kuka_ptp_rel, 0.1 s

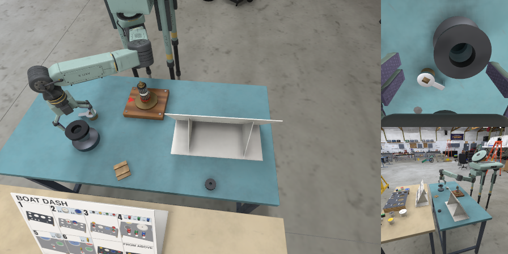R joints -29 108 84 82 74 99 79, 774 -133 142, 0 2 -100, 72 -69 -1, 120. Torso joints 614. Base. Camera 1204 422 858, -52 -8 -85, -10 99 -3

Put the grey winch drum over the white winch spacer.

PTP_REL {A1 1.30, A2 -0.37, A3 0.49, A4 -1.86, A5 0.20, A6 -0.01, A7 0.57}
